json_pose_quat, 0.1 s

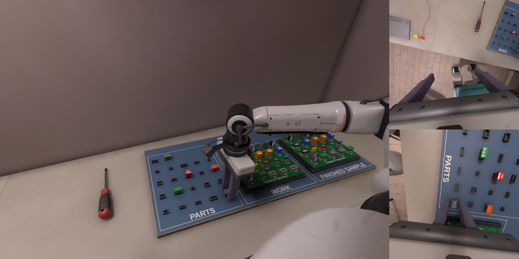R 343 -394 35, 0 0 -100, 91 -42 0, 30. L 350 130 394, 0 0 -100, 0 -100 0, 128. Base. Head -42 34. Camera 135 -60 525, 61 -56 -57, -68 -74 0
{"right": {"position": [0.343, -0.394, 0.035], "rotation": [0.001, -0.841, -0.541, 0.000], "gripper": 0.030}, "left": {"position": [0.350, 0.130, 0.394], "rotation": [0.000, 1.000, 0.000, 0.000], "gripper": 0.128}, "base": [0.000, 0.000, 0.000], "head": [-0.741, 0.601]}

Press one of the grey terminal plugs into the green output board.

{"right": {"position": [0.342, -0.395, 0.033]}, "head": [-0.740, 0.601]}
